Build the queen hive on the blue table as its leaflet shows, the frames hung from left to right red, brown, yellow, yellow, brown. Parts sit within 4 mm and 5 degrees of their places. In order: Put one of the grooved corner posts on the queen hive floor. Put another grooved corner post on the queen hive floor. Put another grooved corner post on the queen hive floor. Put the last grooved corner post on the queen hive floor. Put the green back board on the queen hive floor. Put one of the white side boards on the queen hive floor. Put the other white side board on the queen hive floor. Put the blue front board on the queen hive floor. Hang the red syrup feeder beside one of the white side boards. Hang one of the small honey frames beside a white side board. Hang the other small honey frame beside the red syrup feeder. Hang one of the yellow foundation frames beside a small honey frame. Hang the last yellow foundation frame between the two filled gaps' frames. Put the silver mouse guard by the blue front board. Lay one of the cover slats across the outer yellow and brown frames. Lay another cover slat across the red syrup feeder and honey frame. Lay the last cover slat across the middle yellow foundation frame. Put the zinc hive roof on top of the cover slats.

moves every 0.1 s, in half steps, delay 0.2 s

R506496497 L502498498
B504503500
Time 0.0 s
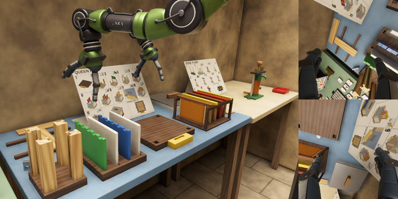C517 R504560545500600500410500543126t500425646i512574647m488574647e562474519 L440554456457588521579548462126t500575645i512426647m488426647e528491414

B512509500
B521516500
B524518500
B519514500
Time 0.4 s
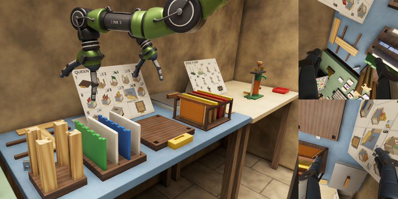C517 R500560544500600500410500543126t500425646i512574647m488574647e556474518 L436553456456588520579548462126t500575645i512426647m488426647e522491413

hold
hold
hold
L522486504
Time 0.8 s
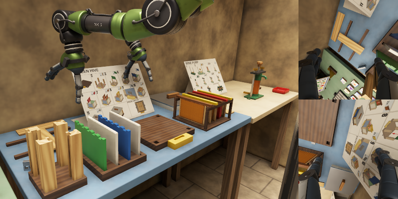C517 R489561542501600500410501543126t500425646i512574647m488574647e551475516 L426555453458588521580547462126t500575645i512426647m488426647e517491411

hold
hold
hold
hold
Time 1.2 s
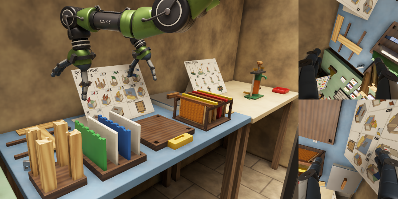C517 R494560543500600500410500543126t500425646i512574647m488574647e551474517 L430553454457588520579548462126t500575645i512426647m488426647e517491412

hold
hold
hold
hold
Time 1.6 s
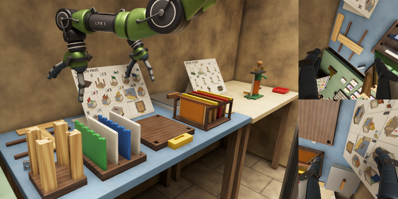C517 R492560542500600500410500543126t500425646i512574647m488574647e551474516 L428554454457588521579548462126t500575645i512426647m488426647e517491412

hold
R499504490500508500500t500506500i500494500m500494500 L500504484494504497500t500494500i500506500m500506500
R496510482500516502500t500512500i500488500m500488500 L501506466490508495500t500488500i500512500m500512500
R495514471502528504500i500489500m500489500 L503508442483514490500t500488500i500512500m500512500
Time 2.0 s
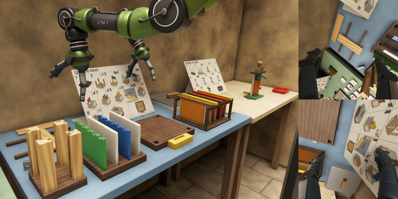C517 R493560542500600500410500544126t500426646i512572647m488572647e551474517 L429554454457588520579547461126t500574646i512427647m488427647e517491412

R497514466500536504500t500511499i500490499m500490499 L507510422475518486500t500489500i500511500m500511500
R499510468498542502500t500511500i500489500m500489500 L511512409469522483500t500489500i500511500m500511500
R498500476496546500500t500511500i500489500m500489500 L511516403468522481500t500489500i500511500m500511500
R500490484494546497500t500512500i500488500m500488500 L511520401468524481500t500489500i500511500m500511500
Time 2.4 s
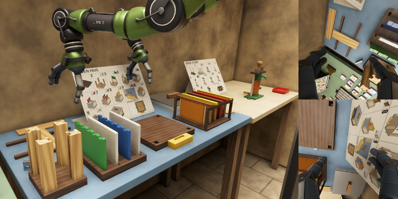C517 R491563538499600500420499560100t500441646i512558647m488558647e552476515 L429556442465593513578536449100t500559646i512442647m488442647e515490410

R499482492492546495500t500504500i500498500m500498500 L513522401468522481500t500489500i500511500m500511500
R502476496491546493500t500515500i500489500m500489500 L519526403467522483500t500489500i500511500m500511500
R502472500489546493500t500501500i500499500m500499500 L527528410469520483500t500489500i500511500m500511500
R504468504489546491500t500513499i500489500m500489500 L529528424475516488500t500489500i500512500m500512500
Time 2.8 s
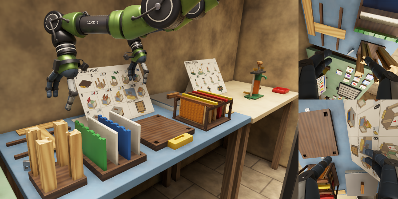C517 R490562536501600497438503579080t500452646i512549647m488549647e552475517 L431560426476597499573517434074t500546646i512455647m488455647e512488408

R503464506489546491500t500497500i500501500m500501500 L527522444481512490500t500488500i500512500m500512500
R505462509487546491500i500501500m500501500 L519514468488508495500t500492498i500506499m500506499
R505460509485544491500 Lt500497500i500503500m500503500
R505458511485544489500 L507502495t500493498i500506499m500506499
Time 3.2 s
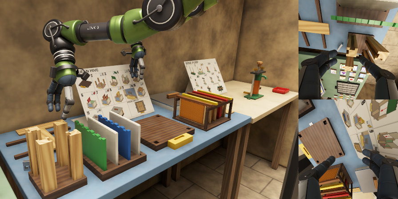C517 R489557537505599489462512592071t500456646i512544647m488544647e553473521 L435564415482598489568504427048t500533646i512468647m488468647e513490406

R505456513483542488500 Lt500484496i500513497m500513497
R505452515483542488500 Lt500496500i500503500m500503500
R506450517481542488500 Lt500505502i500497501m500497501
R506448517481542486500
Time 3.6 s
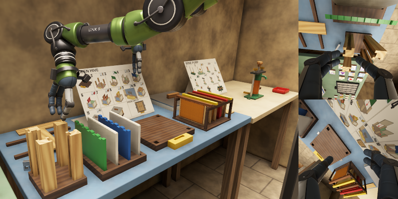C517 R489550539507597479487522597075t500454646i512545647m488545647e554471526 L435565414482598488567503426029t500522643i512476645m488476645e514490406

R508446519479542486500 Lt500506501
R508444521479540486500 Lt500502500
R510442523479540486500
R512440523479540488500
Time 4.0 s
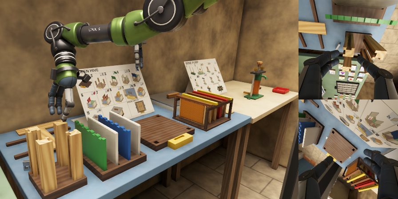C517 R490542543508594466513533594075t500454646i512546647m488546647e556469531 L435565414482598488567503426044t500531646i512470647m488470647e514490406

R516438524477540488500
R518436524477538488500
R520436524477534488500
R518446520481528490500 L502498498
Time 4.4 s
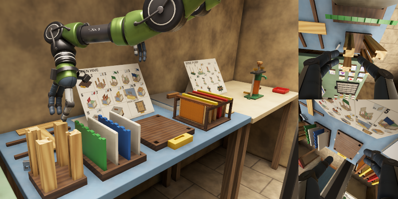C517 R491532547506588453536543583075t500454646i512546647m488546647e561472534 L435565414482598488567503426044t500531646i512470647m488470647e514490406

R517458514485520493500
R511474507490512495500
hold
R504494496
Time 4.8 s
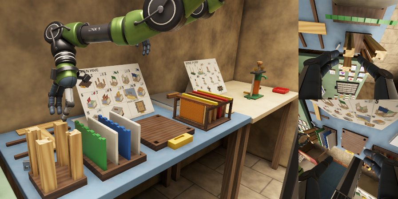C517 R493524550503583444549548573075t500454646i512546647m488546647e564475536 L435565414482598488567503426044t500531646i512470647m488470647e513490406

hold
hold
hold
hold
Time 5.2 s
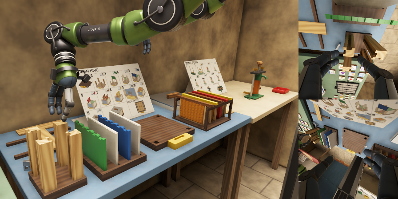C517 R493524550503582443550548572075t500454646i512546647m488546647e565475536 L435565414482598488567503426044t500531646i512470647m488470647e513490406

hold
R504496496 L504496496
hold
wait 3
L504510498
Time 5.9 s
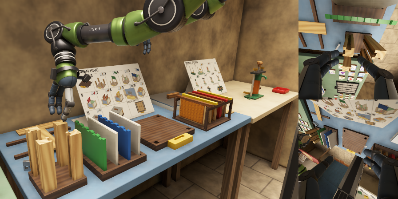C517 R493523550503582443550548572075t500454646i512546647m488546647e565475536 L435565414482598488567503426044t500531646i512470647m488470647e514490405

L502526500
L502542500
L500550500
L502548498
L502538498
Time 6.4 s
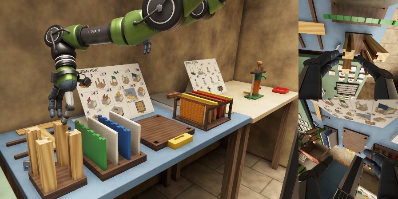C517 R493523550503582443550548572075t500454646i512546647m488546647e565475536 L435571414483598488567503426044t500531646i512470647m488470647e511488406

L504522498
hold
L504500498
Lt500496500i500504500m500504500
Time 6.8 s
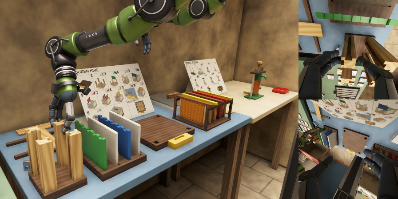C517 R493523550503582443550548572075t500454646i512546647m488546647e565475536 L435576414482598488567503426044t500531646i512470647m488470647e507483408

Lt500495500i500505500m500505500
Lt500495500i500505500m500505500
Lt500495500i500505500m500505500
Lt500495500i500505500m500505500
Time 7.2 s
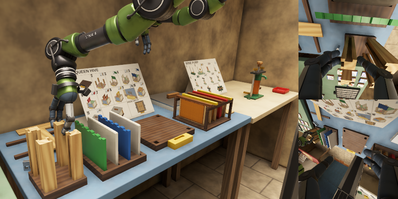C517 R493523550503582443550548572075t500454646i512546647m488546647e565475536 L435576414482598488567503426037t500528646i512473647m488473647e507482408

Lt500495500i500505500m500505500
Lt500499500i500505500m500505500
Lt500496499i500503499m500503499
Lt500490496i500507497m500507497
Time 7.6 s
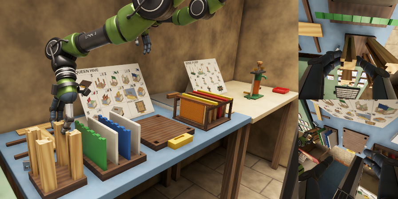C517 R493523550503582443550548572075t500454646i512546647m488546647e565475536 L435576414482598488567503426029t500525646i512478647m488478647e507482408

Lt500483494i500511496m500511496
L504492498t500483494i500512496m500512496
L504474498
L506456497
L506444497
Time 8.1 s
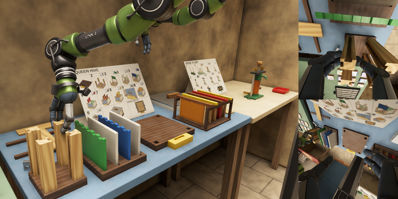C517 R493523550503582443550548572075t500454646i512546647m488546647e565475536 L435575414483598488567503426027t500522645i512478646m488478646e507483408

L506442497
L504458498
hold
hold
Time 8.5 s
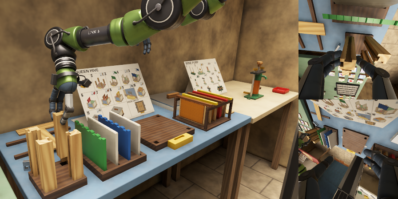C517 R493523550503582443550548572075t500454646i512546647m488546647e565475536 L435567414482598489567504426027t500522645i512478646m488478646e513489406

hold
hold
hold
L504494502503496506500
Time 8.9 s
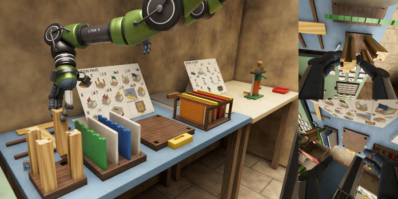C517 R493524550503582443550548572075t500454646i512546647m488546647e565475536 L435566414482598488567503426027t500522645i512478646m488478646e513490406

L503490508509494513500
L502482516514490521500
L506472523519486528500
L511464527523484532500
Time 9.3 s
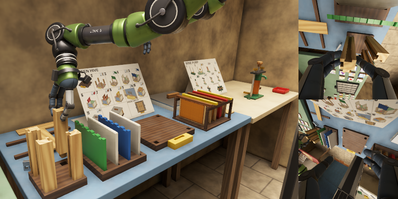C517 R493523550503582443550548572075t500454646i512546647m488546647e565475536 L435565416477597492569510428027t500522645i512478646m488478646e517493405

L519456534527482535500
L524450538527480535500
L530448545527478533500
L539450556529476529500
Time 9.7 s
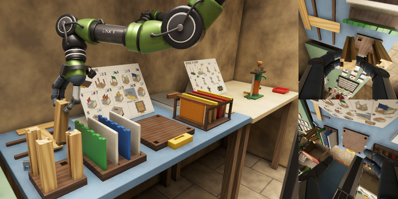C517 R493523550503582443550548572075t500454646i512546647m488546647e565475536 L437558422459591501572533439027t500522645i512478646m488478646e529502401

L550454565530474527500
L567458579530472523500
L582464584530470519500
L594470589531470511500
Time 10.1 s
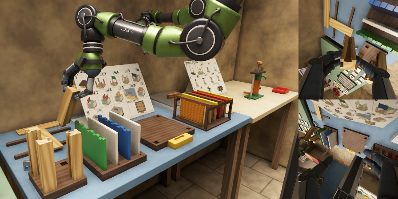C517 R493523550503582443550548572075t500454646i512546647m488546647e565475536 L444550432444583508573553457027t500522645i512478646m488478646e541508400

L600476590529470507500
L606480588528470501500
L610486585524470496500
R502498496 L615492577521468492500
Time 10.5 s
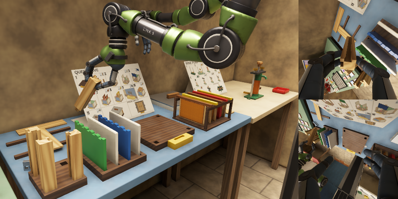C517 R494523550503582443550548572075t500454646i512546647m488546647e565475536 L460546448438578511575563480027t500522645i512478646m488478646e552512399

L618496571519468488500
L621500564516468483500
L623504558514468479500
L628508552510468475500
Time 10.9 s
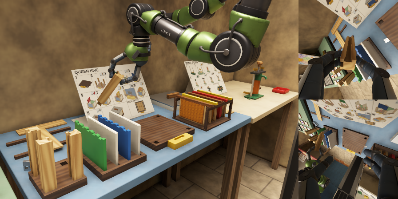C517 R493524550503582443550548572075t500454646i512546647m488546647e565475536 L479545460441580509580560501027t500522645i512478646m488478646e559513398

L628510548509466473500
L627512542505464470500
L625514538503464468500
L621514538501466466500
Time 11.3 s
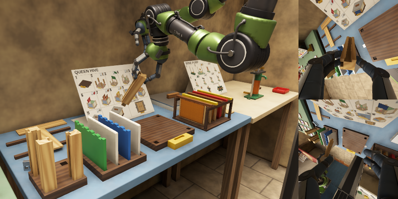C517 R494524550503582443550548572075t500454646i512546647m488546647e565475536 L501547469452587502586547520027t500522645i512478646m488478646e564514398

L617516537499466466500
L611518541497466466500
L608520542495466465500
L604524546495466465500
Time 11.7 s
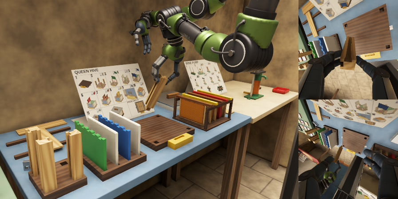C517 R494523550503582443550548572075t500454646i512546647m488546647e565475536 L521550476469595493587531538027t500522645i512478646m488478646e565514400

L600528548495466465500
L594534549493466467500
L588538548493466467500
L576542545493470469500
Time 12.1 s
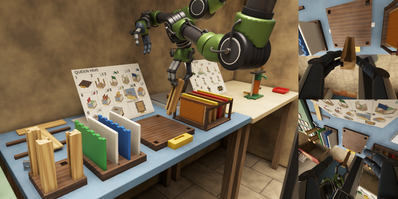C517 R494524550503582443550548572075t500454646i512546647m488546647e565475536 L538555484490599486583516554027t500522645i512478646m488478646e565513405

L563542538494474473500
L542546524498480482500
L525544512499488490500
L512532503
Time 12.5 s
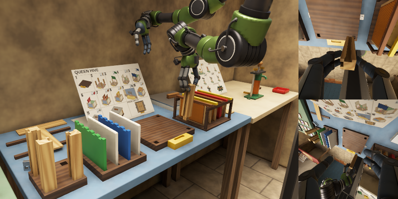C517 R494524550503582443550548572075t500454646i512546647m488546647e565475536 L550562491508598481575506566027t500522645i512478646m488478646e564512409

hold
hold
hold
hold
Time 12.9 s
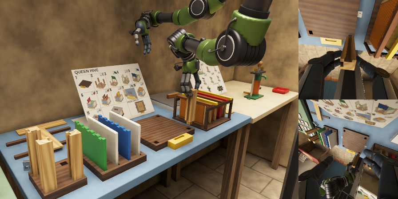C517 R494524550503582443550548572075t500454646i512546647m488546647e565475536 L551566492511598482573505568027t500522645i512478646m488478646e565512409

hold
L498498496
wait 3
L500500498
hold
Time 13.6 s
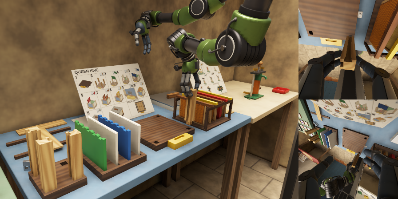C517 R494524550503582443550548572075t500454646i512546647m488546647e565475536 L551566491511598482573505568027t500522645i512478646m488478646e564512409

hold
L500502498
L500508498502500498500
L500518496
L500528496
L500534496
L500536498
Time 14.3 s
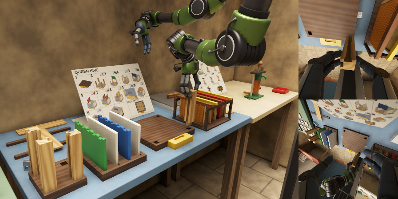C517 R494524550503582443550548572075t500454646i512546647m488546647e565475536 L551568491511598482573504568027t500522645i512478646m488478646e564512409

L502536498
L502534498
L502522496
hold
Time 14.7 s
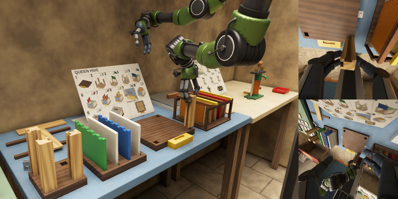C517 R494524550503582443550548572075t500454646i512546647m488546647e565475536 L551575492511598482573504568027t500522645i512478646m488478646e564512410

hold
L500502496
hold
hold
